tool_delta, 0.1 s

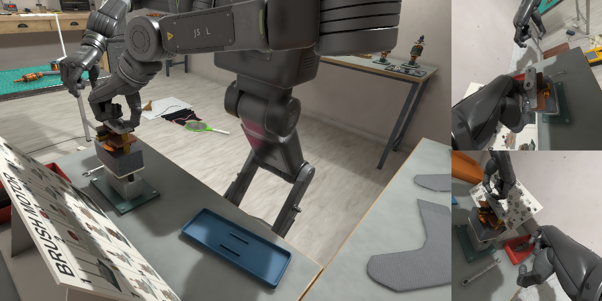R -356 282 693, -5 95 -30, -15 -31 -94, 33, tips 15 13 109, 15 80 110, 7 43 74, -10 40 66, -22 39 59. L -207 281 531, 0 100 -1, 94 0 -33, 0, tips 17 -36 106, 19 -56 108, 6 -44 65, -10 -42 59, -22 -41 53. Base. Camera 1303, 3 52 85, 100 -6 0

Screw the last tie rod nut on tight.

R500500500500500500501t500500500i500500500m500500500r500500499l500500500 L503498501500500541500t502490494i501511494m500500499r500499498l500500499 B500500500
